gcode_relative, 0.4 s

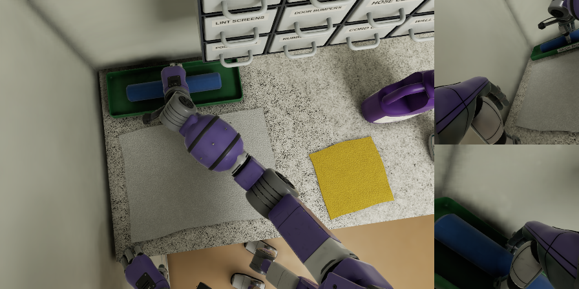R 555 -542 35, 8 -13 -99, 49 -86 15, 45, tips 15 15 124, 21 75 126, 4 76 125, -12 75 122. L 423 -86 134, 15 -5 -99, -92 35 -15, 59, tips 15 -10 124, 21 -83 125, 4 -84 125, -12 -84 122. Base. Camera 329 -286 951, 5 -15 -99, -94 -35 1

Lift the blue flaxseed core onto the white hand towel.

T1 G91 G1 X-9.1 Y17.4 Z52.2 A0.1 B0.1 C4.0 S29.4
T1 M100 (thumb) 0.6 4.3 -1.7
T1 M100 (index) -0.8 -3.5 -1.2
T1 M100 (middle) 0.0 -2.8 -1.2
T2 G91 G1 X0.0 Y0.0 Z0.0 A0.0 B0.0 C0.0 S58.4
